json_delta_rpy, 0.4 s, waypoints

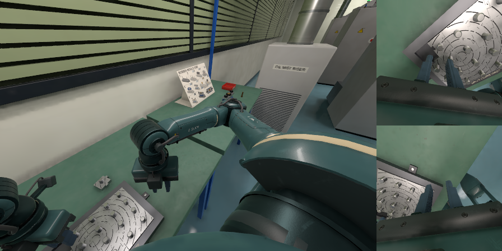R 301 -121 112, 1 0 -100, -60 -80 0, 28. L 364 133 72, -1 0 -100, -59 -81 0, 28. Base. Camera 96 -56 495, 62 -52 -59, -64 -77 0

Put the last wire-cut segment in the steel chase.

{"right": {"position": {"x": 0.2, "y": -0.1, "z": -0.2}}, "left": {"position": {"x": 96.1, "y": -59.2, "z": -0.9}, "rotation": {"roll": -0.1, "pitch": -0.1, "yaw": 0.0}}, "base": {"forward": -0.2, "left": 0.1, "turn_left": 0.0}}
